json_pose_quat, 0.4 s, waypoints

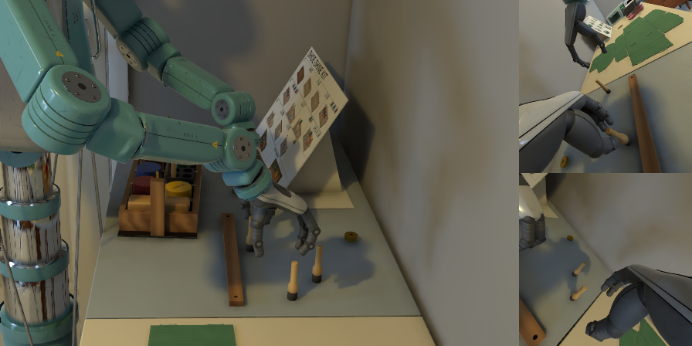R 486 -311 133, 0 0 -100, 98 20 0, 59, tips 15 9 124, 24 83 125, 7 84 125. L 455 -93 76, 0 0 -100, -51 86 0, 21, tips 15 -29 124, 24 -65 125, 6 -64 125. Base. Camera 325 -1461 800, 9 91 -41, 100 -8 5
{"right": {"position": [0.486, -0.311, 0.133], "rotation": [0.000, -0.633, -0.774, 0.000], "gripper": 0.059, "thumb": [0.015, 0.009, 0.124], "index": [0.024, 0.083, 0.125], "middle": [0.007, 0.084, 0.125]}, "left": {"position": [0.455, -0.093, 0.076], "rotation": [0.001, -0.262, 0.965, 0.000], "gripper": 0.021, "thumb": [0.015, -0.029, 0.124], "index": [0.024, -0.065, 0.125], "middle": [0.006, -0.064, 0.125]}, "base": [0.000, 0.000, 0.000]}

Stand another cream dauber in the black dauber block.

{"right": {"position": [0.486, -0.310, 0.134], "rotation": [0.000, -0.631, -0.775, 0.001], "thumb": [0.015, 0.008, 0.124]}, "left": {"rotation": [0.002, -0.261, 0.965, 0.000], "gripper": 0.009, "thumb": [0.015, -0.035, 0.124], "index": [0.024, -0.059, 0.125], "middle": [0.006, -0.056, 0.125]}}
